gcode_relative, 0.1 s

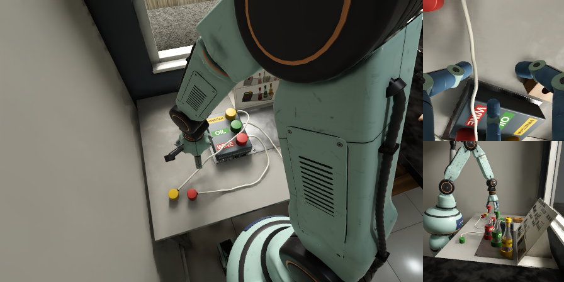R 353 151 89, 10 -1 -99, 99 -7 10, 58, tips 0 -37 147, 32 19 146, -32 18 146. Base. Head -17 59. Camera 35 191 698, 49 -15 -86, -29 -96 0

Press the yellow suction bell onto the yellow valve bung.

G91 G1 X-4.4 Y5.8 Z-1.8 A0.1 B0.2 C-4.1 S58.6
